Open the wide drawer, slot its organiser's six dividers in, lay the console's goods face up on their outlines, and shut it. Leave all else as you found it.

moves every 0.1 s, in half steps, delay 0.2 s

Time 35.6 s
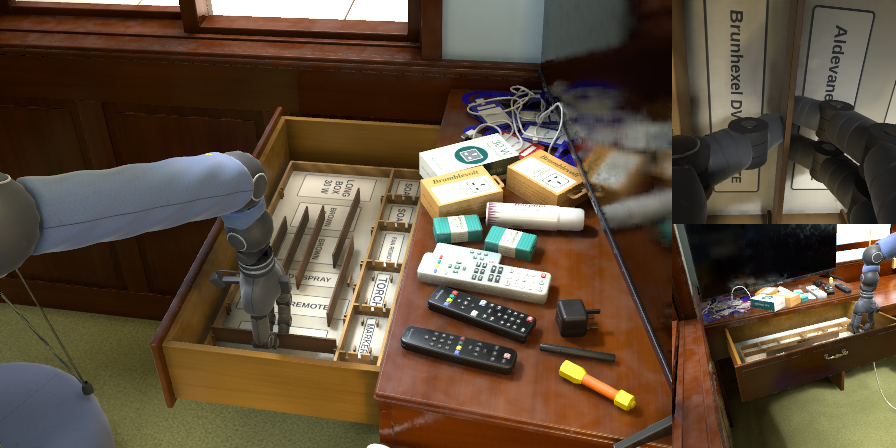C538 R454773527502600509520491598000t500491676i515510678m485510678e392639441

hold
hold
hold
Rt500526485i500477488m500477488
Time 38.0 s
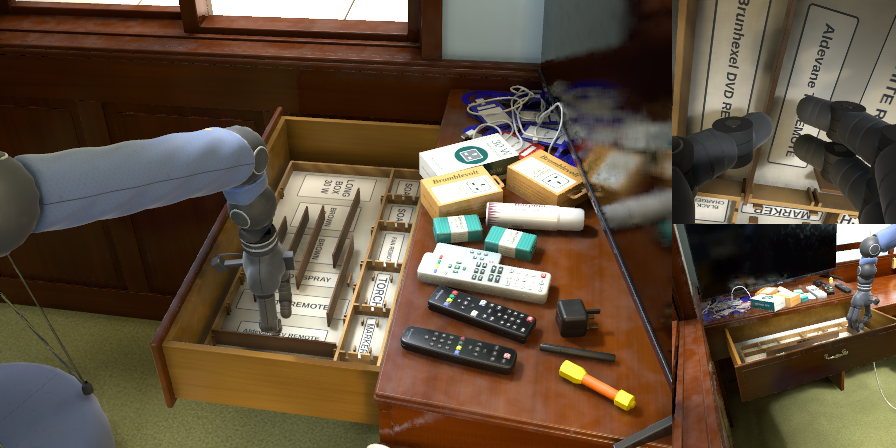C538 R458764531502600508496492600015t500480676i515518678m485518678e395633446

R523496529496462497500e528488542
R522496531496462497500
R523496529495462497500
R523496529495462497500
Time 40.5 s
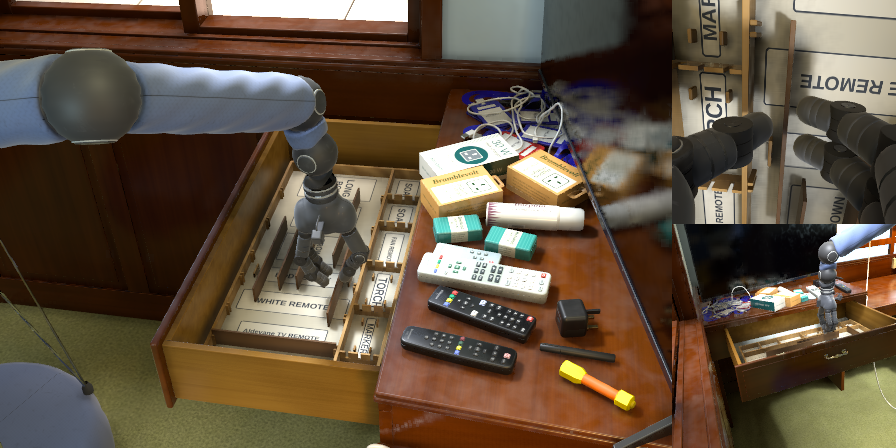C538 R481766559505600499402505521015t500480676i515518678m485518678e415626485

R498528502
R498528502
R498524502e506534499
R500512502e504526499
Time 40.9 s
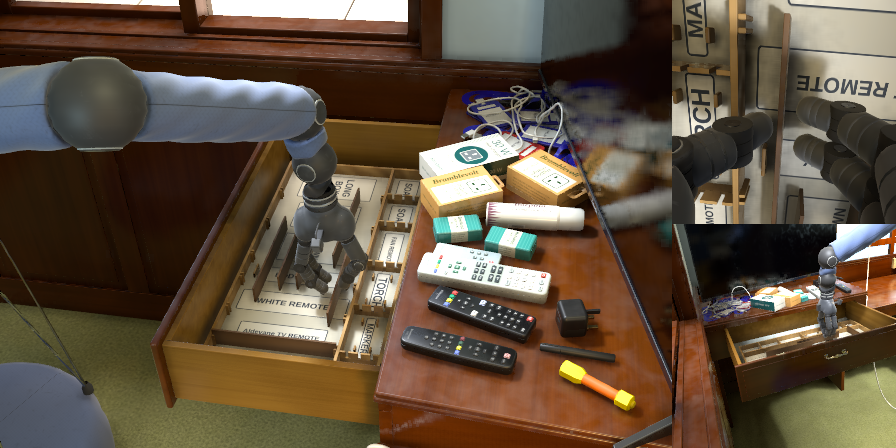C538 R481772560505600499402505521015t500480676i515518678m485518678e417631487

Re502516498
hold
Rt500504500i500496500m500495500
R498498502
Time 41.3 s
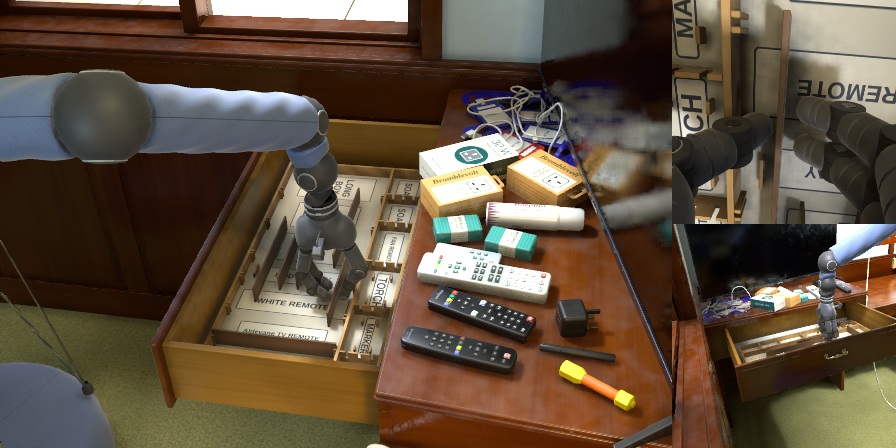C538 R481775560505600499402505521015t500480676i515518678m485518678e417634486

Rt500504500i500495500m500495500
Rt500504500i500495500m500494500
Rt500504500i500495500m500495500
Rt500504500i500495500m500494500
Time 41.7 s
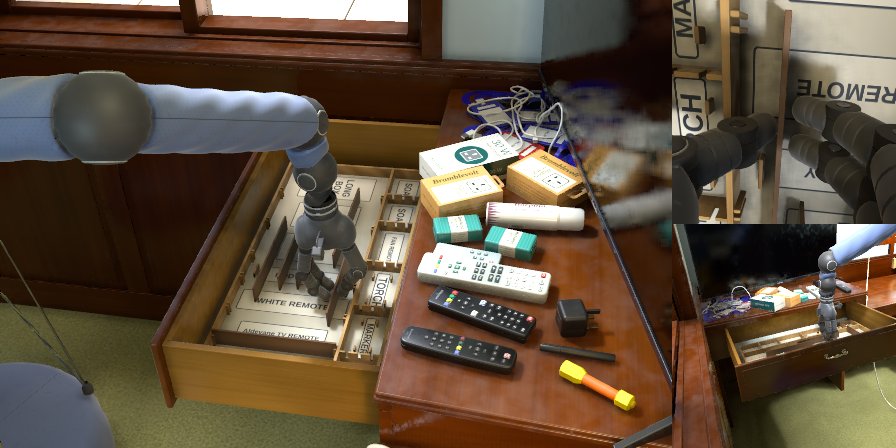C538 R481775560505600499402505521008t500484676i515515678m485514678e417634486

Rt500499500i500495500m500499499
Rt500507497i500495498m500494497
Rt500523488i500484492m500483491
Rt500536478i500475485m500473485
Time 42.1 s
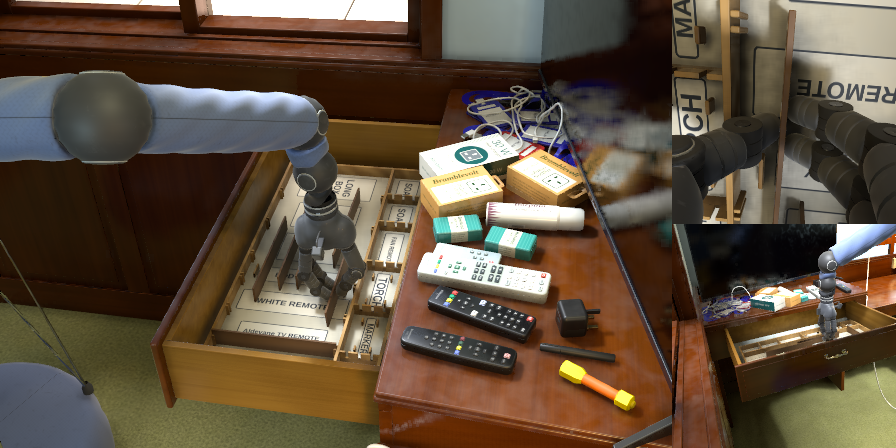C538 R481775560505600499402505521002t500486677i515510679m485510678e417634486

Rt500537475i500472483m500470483
R498494500t500536476
R498484500i500472484
R498474502t500535477
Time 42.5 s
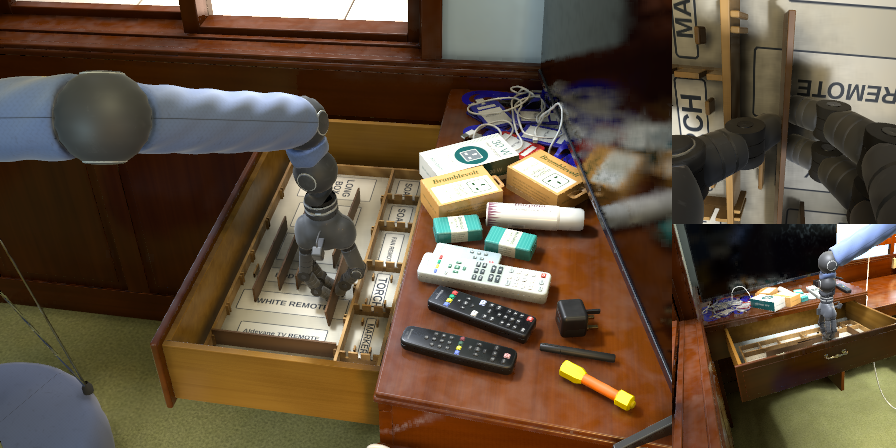C538 R481775560505600499402505521000t500489675i515509677m485509677e417634486

R497466504
R502462500
R526462493501500506500
R548468483502500513500
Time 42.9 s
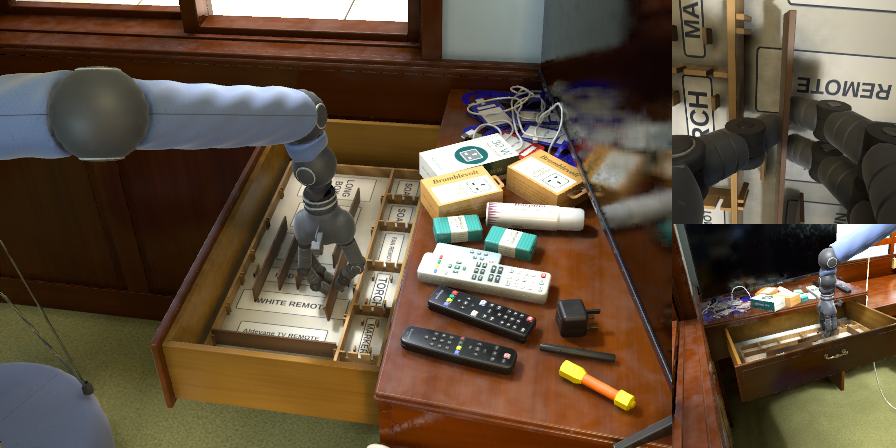C538 R481771560505600499402505521000t500489675i515509677m485509677e416631485

R566476479503498517500
R568482477503498517500e520536543
R550490484502500513500e517540536
R525500489501500506500
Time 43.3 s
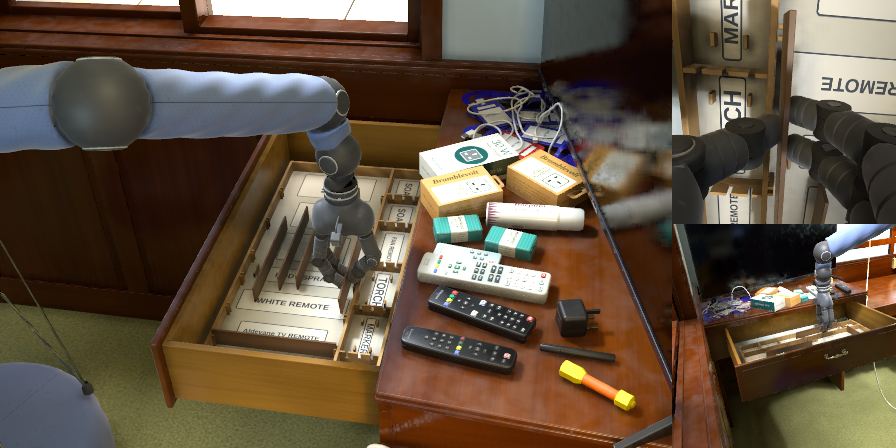C538 R489765557497600500402497521000t500489675i515509677m485509677e418630489

R509500498
hold
hold
hold
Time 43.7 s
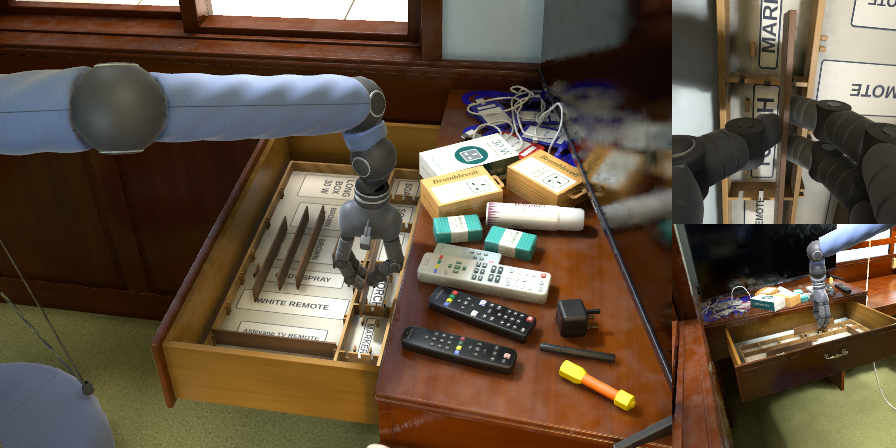C538 R496765554491600502402490520000t500489675i515509677m485509677e420635494

hold
hold
R498500500
R496504499
R496506499500502502500
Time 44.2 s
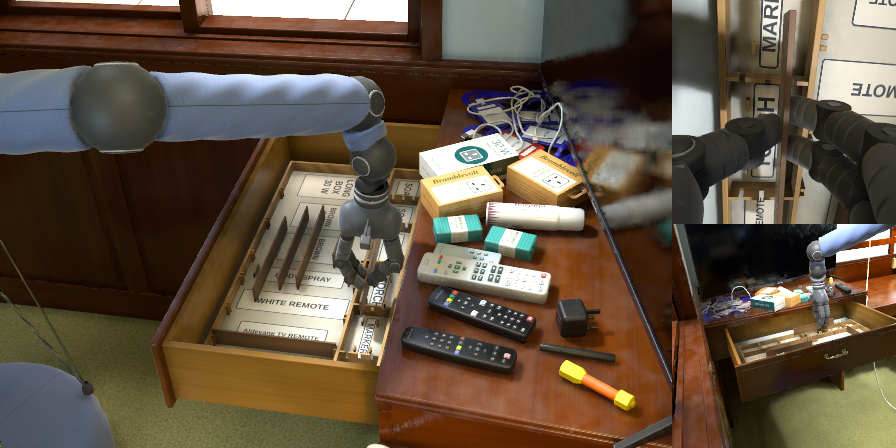C538 R496765554491600502402491520000t500489675i515509677m485509677e420635494

R496508501
R498508502
R496506499
R498504500
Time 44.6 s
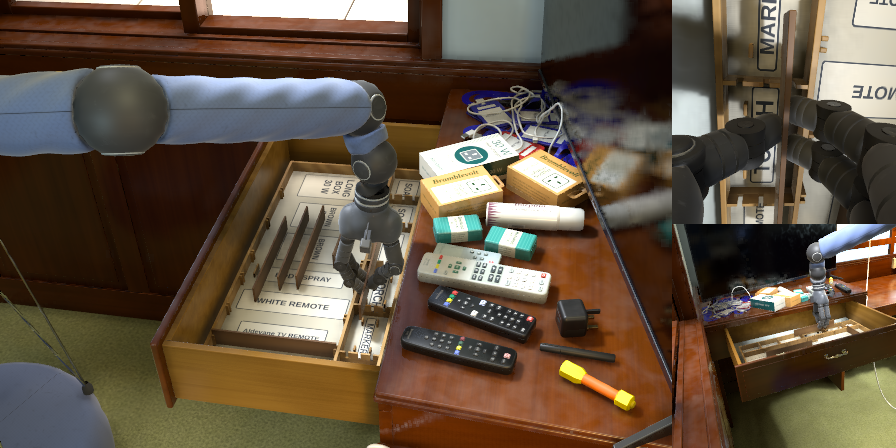C538 R496767554490599502403490521000t500489675i515509677m485509677e420636494

R498504502
R498504502
R498504502
R498504502
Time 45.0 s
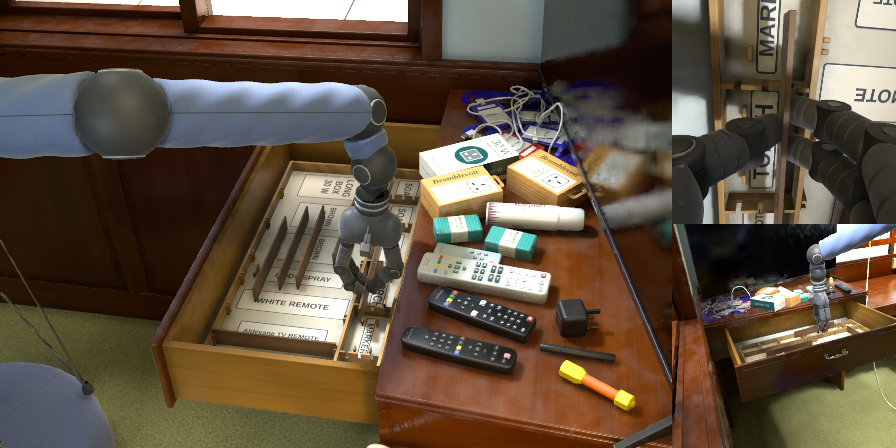C538 R496769554490599502403490521000t500489675i515509677m485509677e421638495

R498496502
hold
hold
hold
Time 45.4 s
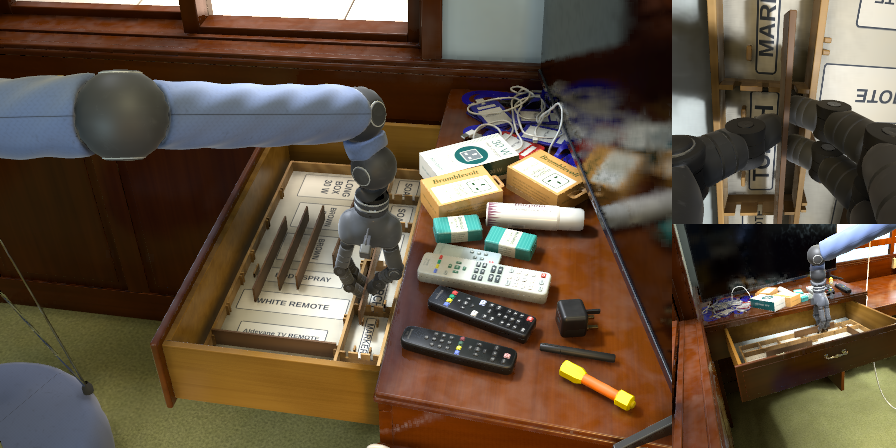C538 R496769554490600502403490521000t500489675i515509677m485509677e421638494

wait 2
Rt500532480i500474485m500473486
R498496502500500500500t500515493i500488495m500487495
Rt500499500i500500501m500500501
Rt500498500i500501500m500502500
Rt500498499i500503499m500503499
Rt500497499i500504499m500504499
Rt500492500i500510500m500509500
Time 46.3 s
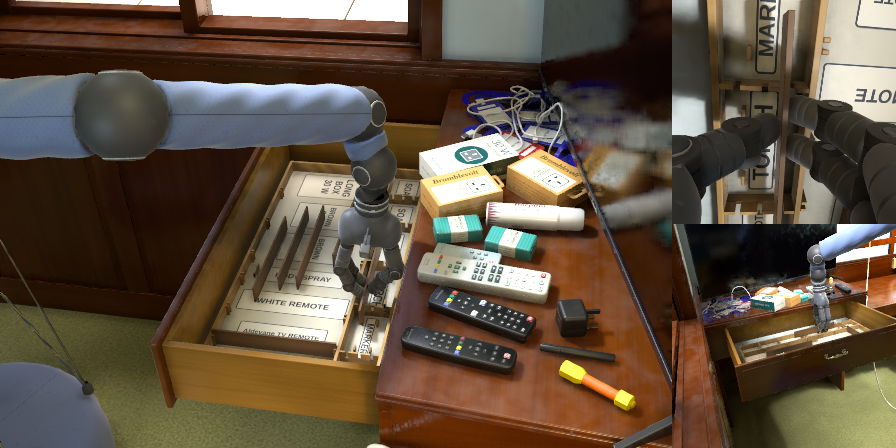C538 R496769554490599502403490521002t500486676i515510678m485511678e420638494

Rt500492501
Rt500495502
Rt500498501
hold
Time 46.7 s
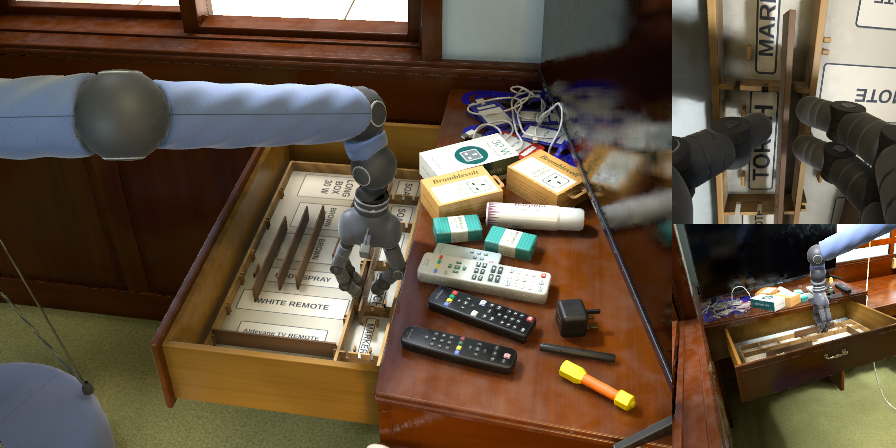C538 R496769554490599502403490521017t500479676i515519678m485519678e420638494

R500488502
R498474502
R498462502
R496458501
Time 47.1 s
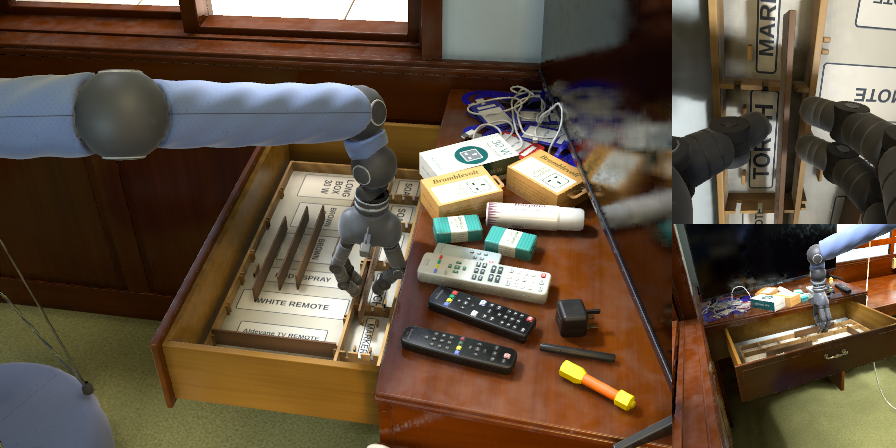C538 R496767554490599502403490521020t500478677i515521678m485520678e420637494

R491456502
R489454504t500499500i500501500m500502500
R489462526
R489480555
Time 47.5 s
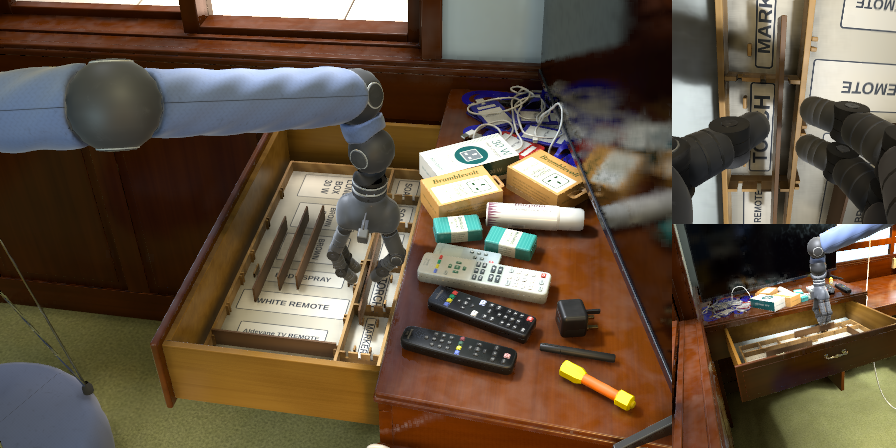C538 R495760554490600502403490521020t500478676i515521678m485520678e419633493

R487498585500502500500
R486510601e521520568
R486516609500502500500e521520578
R485516611e520520584
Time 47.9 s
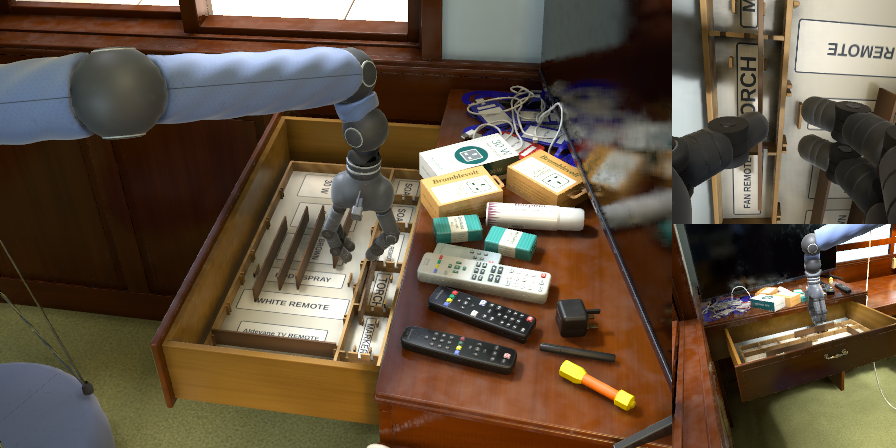C538 R493758569490600502403490522022t500477677i515521678m485522678e421632501

R485516611500502500500
R485516611
R486516607502502500500
R487514604
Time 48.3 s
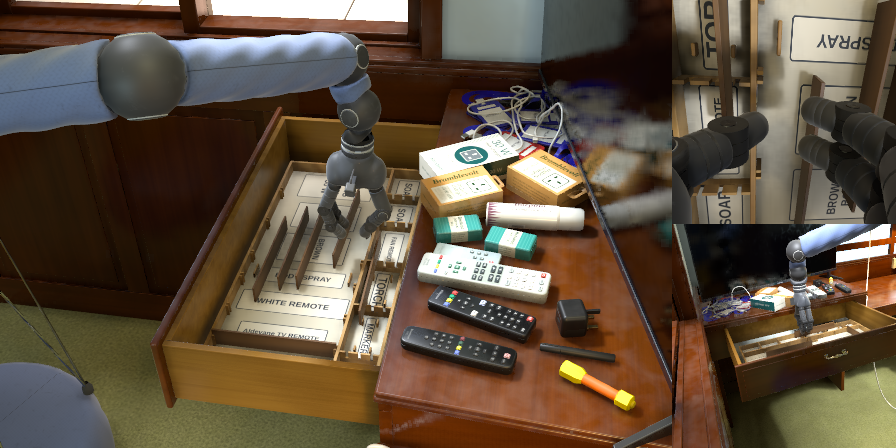C538 R490761589490599502403490523022t500477677i515521678m485522678e424634513

R488516579
R489514553
R495508524500502498500
hold
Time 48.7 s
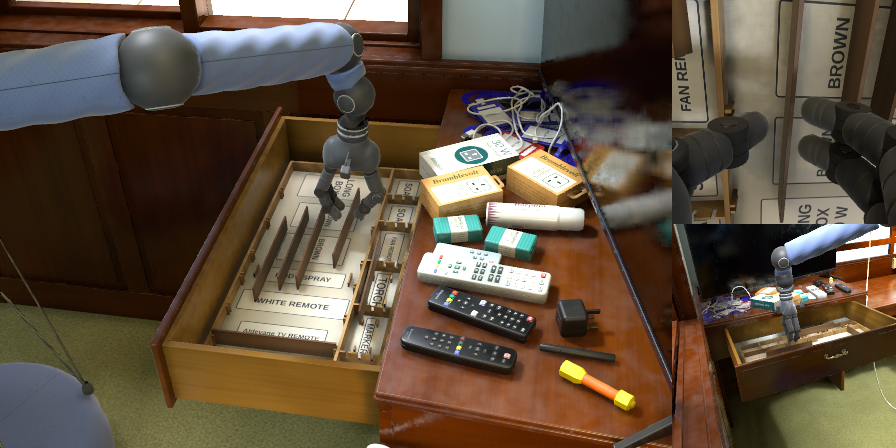C538 R488766609489599503403489523022t500477677i515521678m485522678e426641530

hold
hold
hold
hold
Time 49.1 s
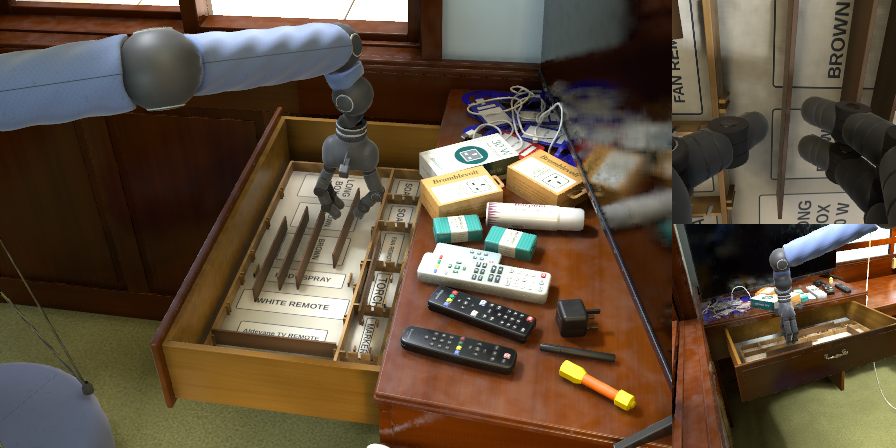C538 R488766610490599503404490524022t500477677i515521678m485522678e426641531

hold
hold
hold
hold
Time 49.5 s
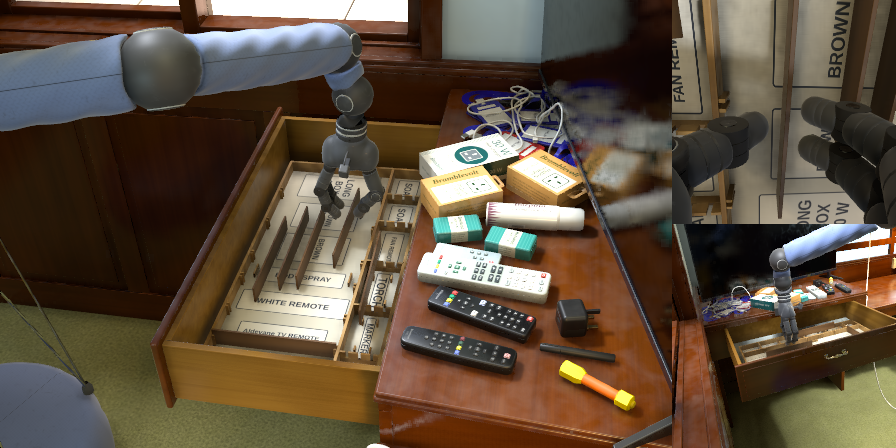C538 R488766610490599503404490524022t500477677i515521678m485522678e426641531

hold
R498500502
R495510503
R493522505
R493528505
R493528503
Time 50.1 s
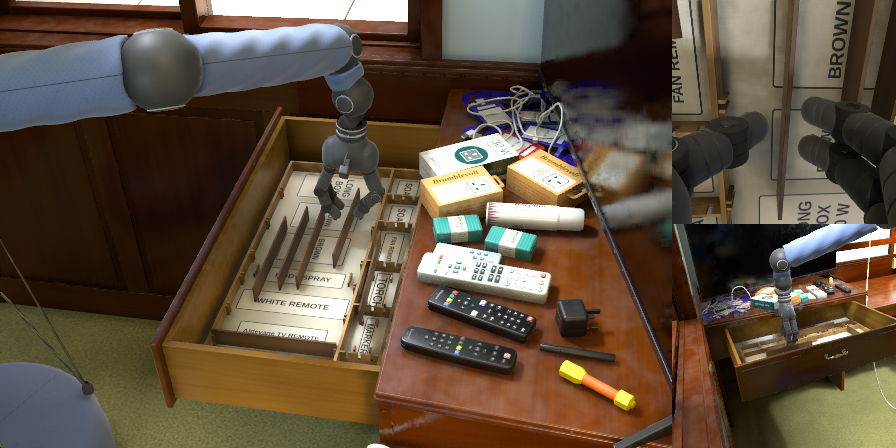C538 R487768610490599503404490524022t500477677i515521678m485522678e426643531

R493526503e501518515
R496524501
R496514501
hold
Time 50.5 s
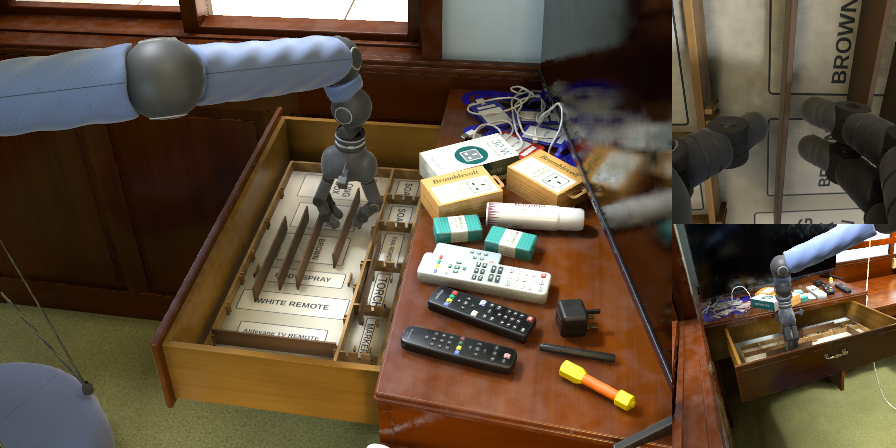C538 R486774610490599503404489524022t500477677i515521678m485522678e426645532

R498498502
Rt500504500i500497500m500497500
Rt500505500i500496500m500496500
Rt500505500i500496500
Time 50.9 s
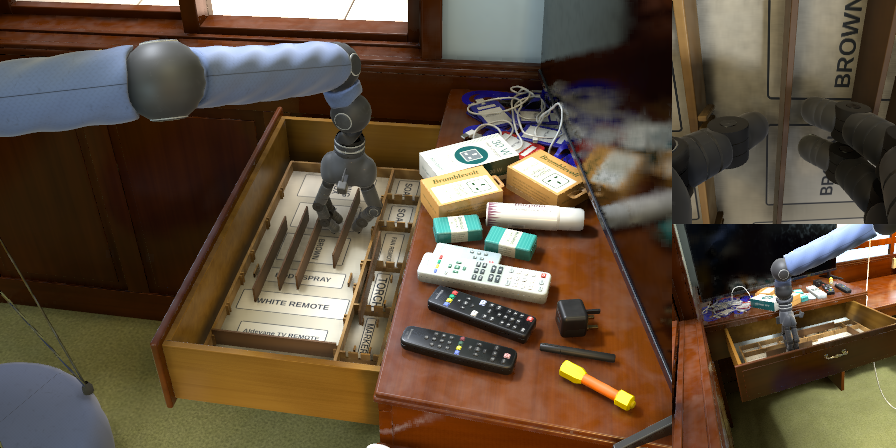C538 R486776610490599503404490524022t500477677i515521678m485522678e427646532

Rt500505500i500496500m500496500
Rt500505500i500496500m500496500
Rt500505500i500496500m500496500
Rt500505500i500496500m500496500
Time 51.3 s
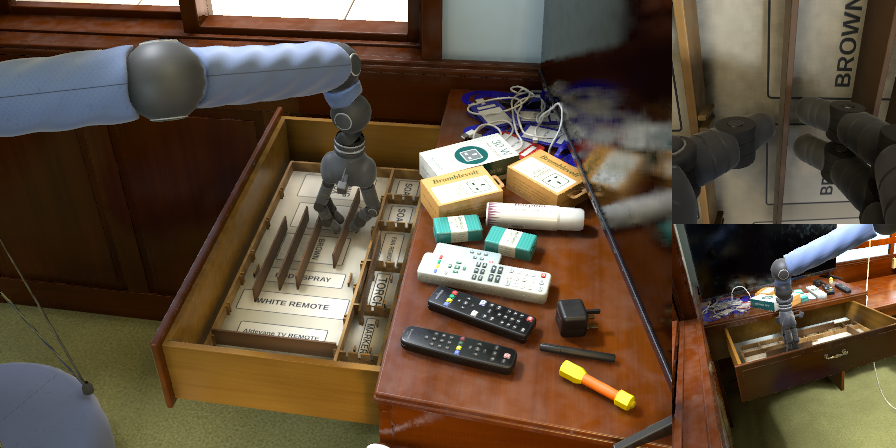C538 R486776610490599503404490524012t500483677i515517678m485518678e427646532

Rt500505500i500496500m500496500
Rt500505500i500496500m500496500
Rt500499500i500501500m500495500
Rt500514493i500489496m500490496
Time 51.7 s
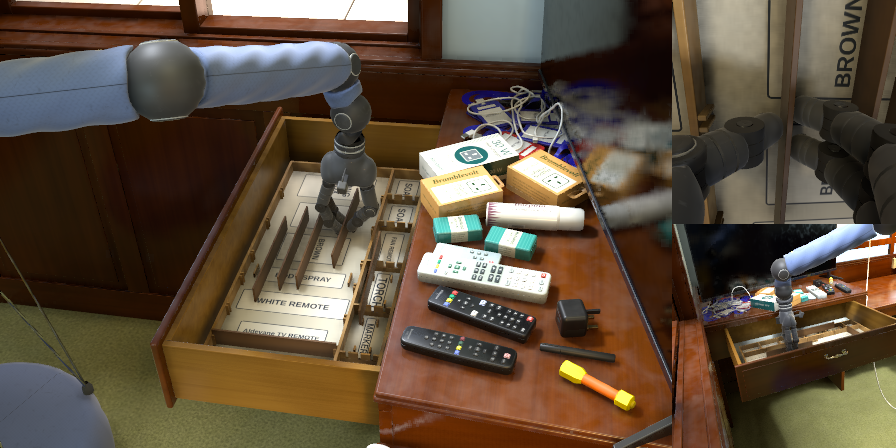C538 R486776610490599503404490524002t500488677i515513678m485513678e427646532

Rt500528483i500478489m500479489
Rt500539474i500469484m500472484
Rt500537475i500471484
Ri500470484
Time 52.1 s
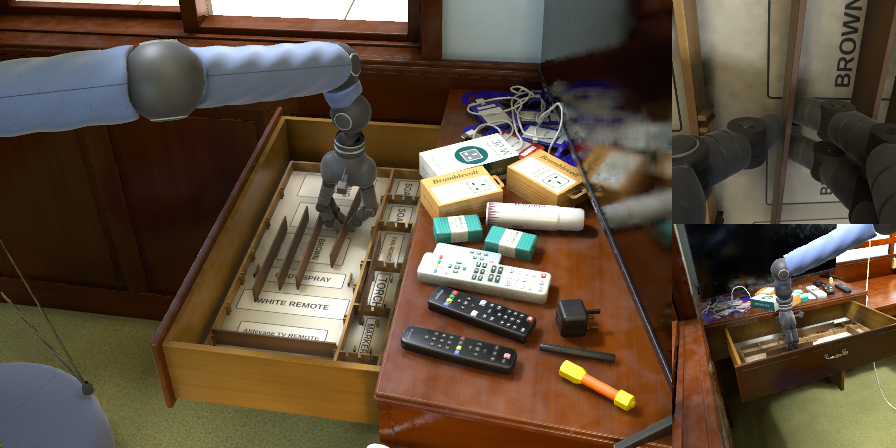C538 R486776610490599503404490524000t500490676i515511678m485511677e427646532

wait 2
R498482502
R498468502
R502454502
R511450506500498500500
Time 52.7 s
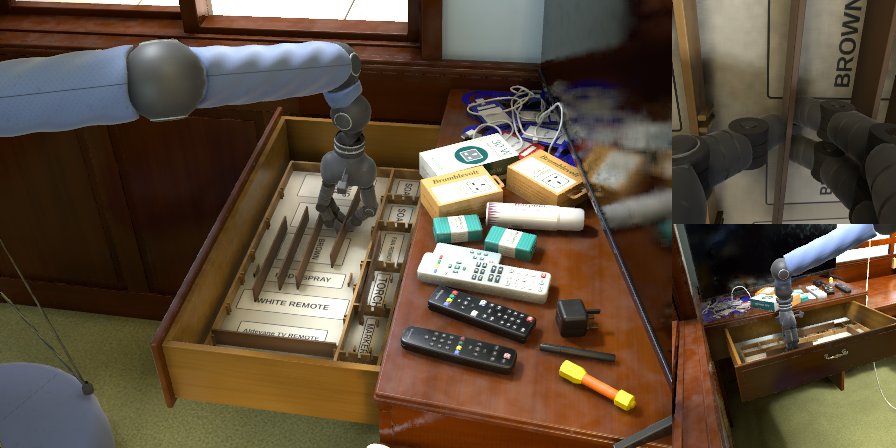C538 R486775610490599503404490524000t500491675i515511677m485510677e426646532

R542448523
R570452537498496500500
R585456546
R583460541498496498500
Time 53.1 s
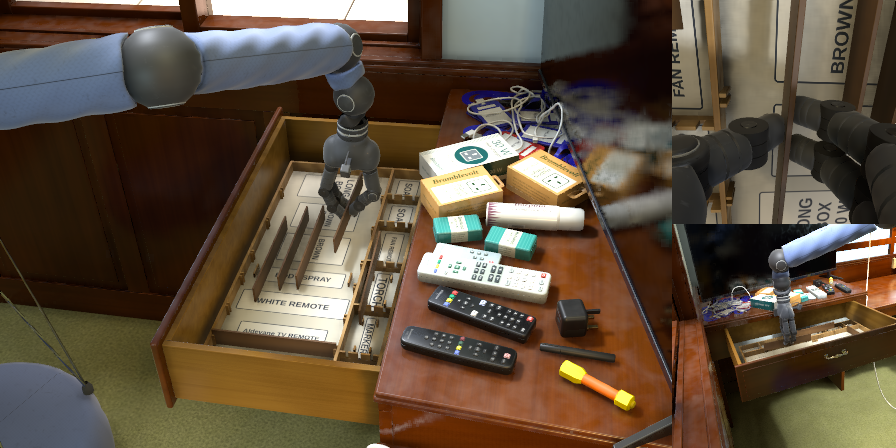C538 R490766612490599503403490523000t500491675i515511677m485510677e426641535

R570480535
R552506527498498498500
R529526518498498498500
R511530508
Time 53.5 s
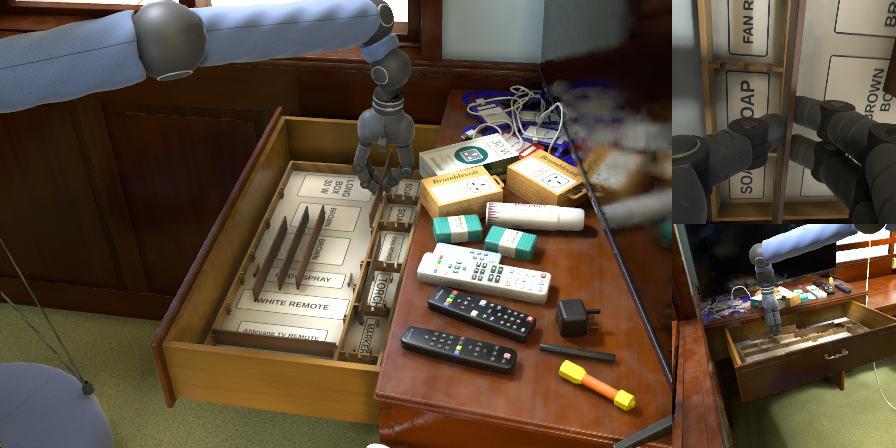C538 R508760621489599503403489521000t500491675i515511677m485510677e422648567

R500522500
hold
R496500499
R496498499498500498500
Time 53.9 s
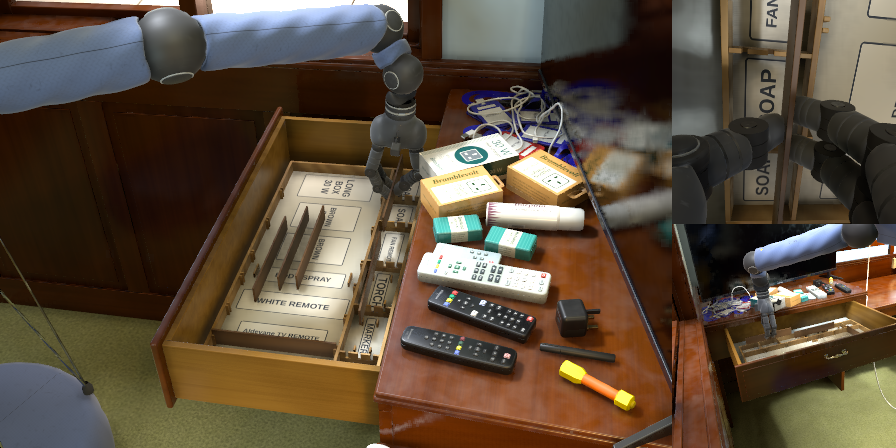C538 R511765623489599502403489521000t500491675i515511677m485510677e421653573

hold
hold
hold
R492500498
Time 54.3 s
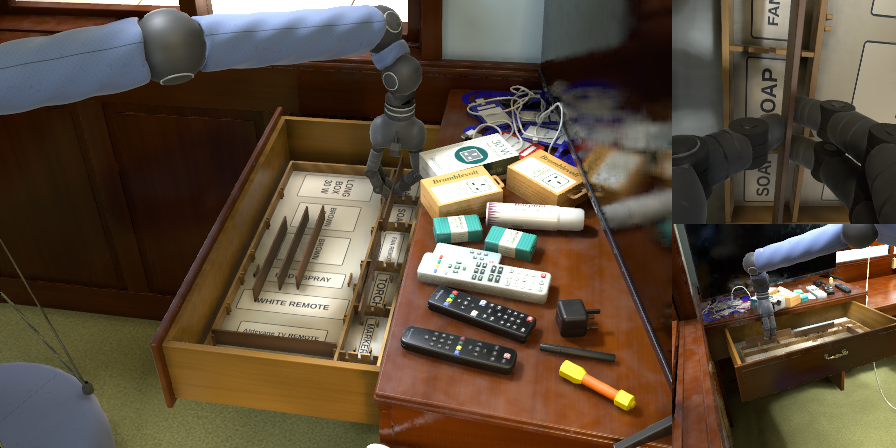C538 R511766623490600502403490520000t500491675i515511677m485510677e421653573

R490504498
R490508498
R490508498502502500500
R490508498
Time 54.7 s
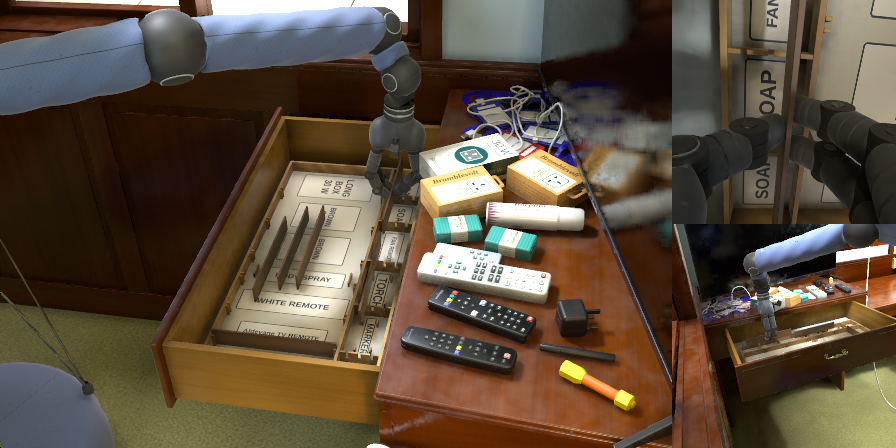C538 R511767622490600502403490521000t500491675i515511677m485510677e421653571

R490506498
R492506498
R494504499t500535477m500472484
R496504499
